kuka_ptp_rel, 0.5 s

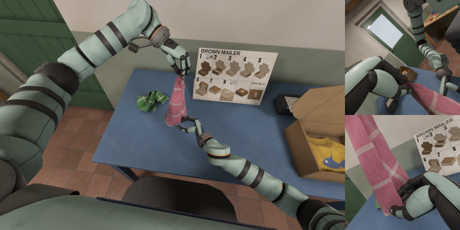R joints 16 30 -56 107 -19 -30 144, 397 24 170, 20 92 -33, 98 -21 0, 22, tips 13 22 104, 18 56 105, 4 56 106. L joints 68 38 -44 79 152 -98 -33, 449 35 393, -14 -31 -94, 38 86 -34, 0, tips 12 -32 105, 18 -42 105, 3 -38 105. Torso joints 384. Base. Head 9 54. Camera 74 11 705, 56 9 -82, 15 -99 0

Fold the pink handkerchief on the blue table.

R: PTP_REL {A1 0.27, A2 -1.62, A3 -0.28, A4 -0.75, A5 0.12, A6 -0.79, A7 -0.49}
L: GRIP(0.5)
